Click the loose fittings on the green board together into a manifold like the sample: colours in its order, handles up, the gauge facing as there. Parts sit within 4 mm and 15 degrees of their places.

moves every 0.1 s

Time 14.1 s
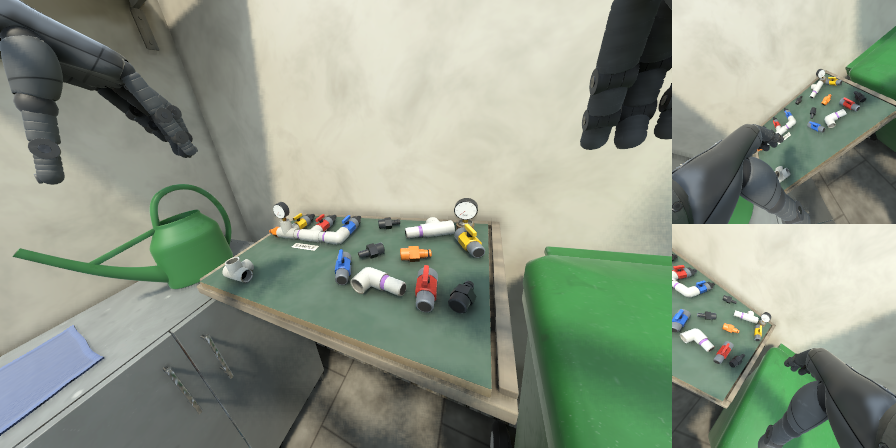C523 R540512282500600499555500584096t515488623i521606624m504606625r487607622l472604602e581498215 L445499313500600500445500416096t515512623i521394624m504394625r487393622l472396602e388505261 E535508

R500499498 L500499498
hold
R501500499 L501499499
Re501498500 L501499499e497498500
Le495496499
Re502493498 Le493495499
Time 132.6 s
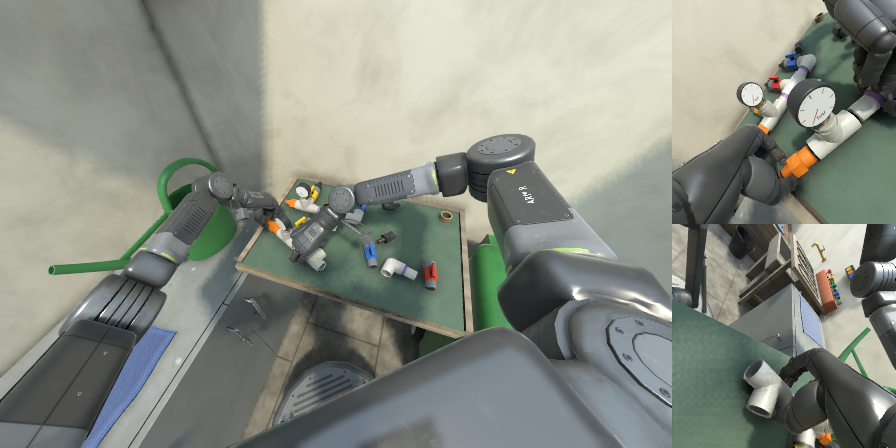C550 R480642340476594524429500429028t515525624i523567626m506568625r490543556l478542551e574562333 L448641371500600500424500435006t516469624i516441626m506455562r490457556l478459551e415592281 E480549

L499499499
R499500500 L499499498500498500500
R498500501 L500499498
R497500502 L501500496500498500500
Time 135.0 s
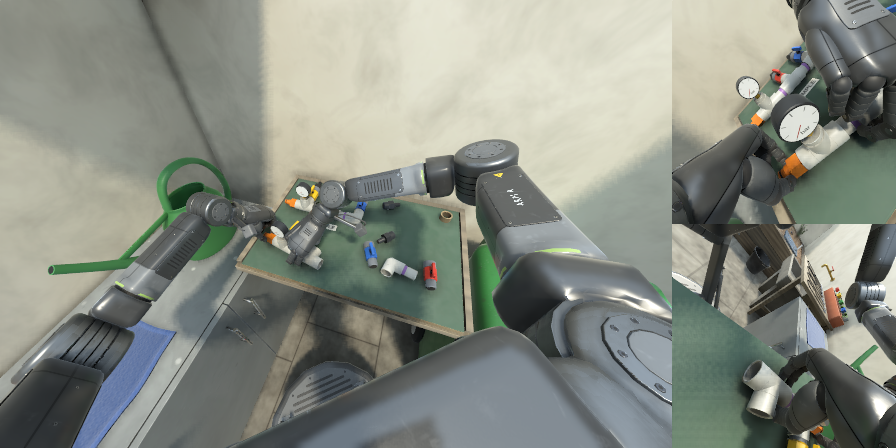C550 R476642339472594520443500418027t514525624i524566625m506567625r490543556l478542551e569565334 L448642357500600500443500418006t515468624i516440626m506455562r490457556l478459551e403600267 E480549

R500500490500491500500 L496500482500490500500
R500501490499491500500 L496500482500491500500
R500501490499491500500 L496499482500491500500
R500501490500491500500 L496499482500490500500
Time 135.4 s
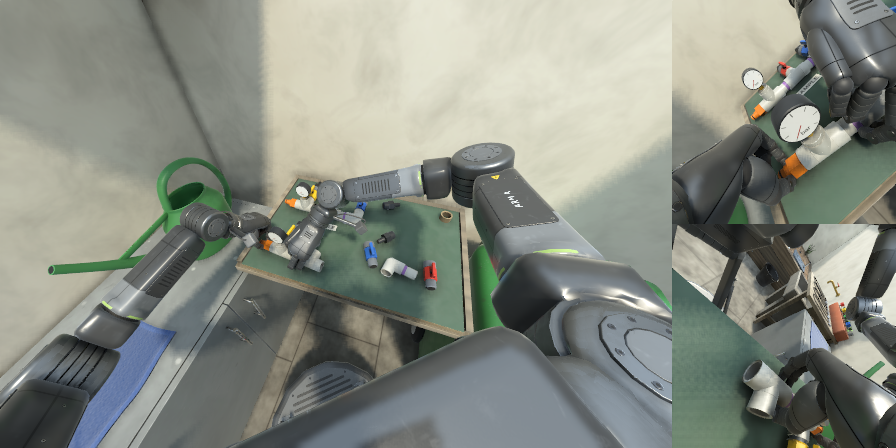C550 R476642336469594516454500411027t515525624i524566625m506567625r490543556l478542551e568566334 L447642350500600500455500411006t515468624i516440626m506455562r490457556l478459551e399603260 E480549

R499501490500492499500 L496499484500491500500
R499500492500494499500 L497500488500494500500
R499500494500496500500t503514497 L498499492500496500500
L499499495
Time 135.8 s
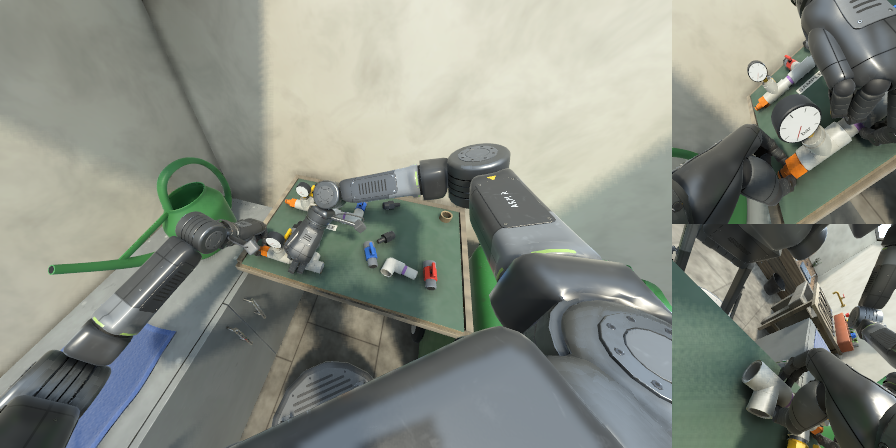C550 R476642334469594514461501408027t515524624i524566625m506567625r490543556l478542551e567567334 L445642345500600500464501407005t515468624i516440626m506455562r490457556l478459551e397605255 E480549

R500501497
R500501497500499500500
hold
hold
R500499499500500500500
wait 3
R500499499
hold
Lt502484495i503518493
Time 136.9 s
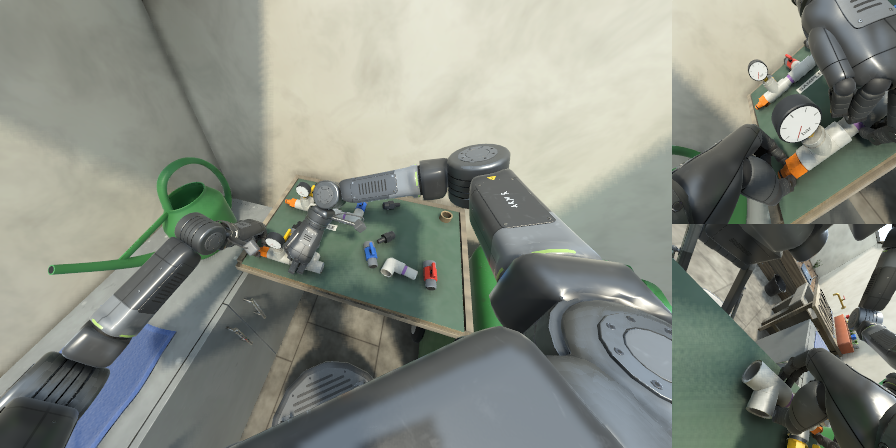C550 R476642333468594514462501408027t515525624i524566625m506567625r490543556l478542551e567567334 L445642345500600500464500407006t515468624i516440626m506455562r490457556l478459551e397605255 E480549

hold
Rt503510498i499494499m500497499
Rt501503500i500498500m500499500
Rt500499500i500501500m500501500
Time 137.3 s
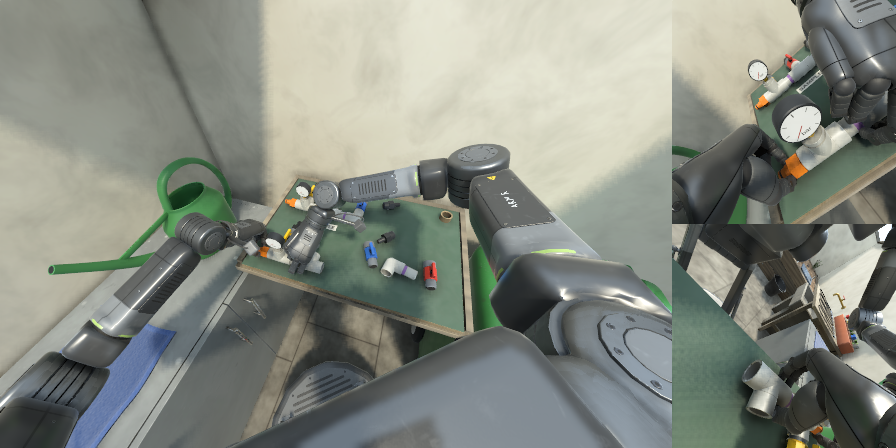C550 R476642333468594514462501408028t515524624i524567625m506567625r490543556l478542551e567567334 L445642345500600500464500407006t515469624i516441626m506455562r490457556l478459551e397605255 E480549

Rt500499500i500501500m500501500
Rt500498500i500502500m500502500
Rt500498500i500502500m500503500
Rt500494500i500507500m500507500r500499502l500499501
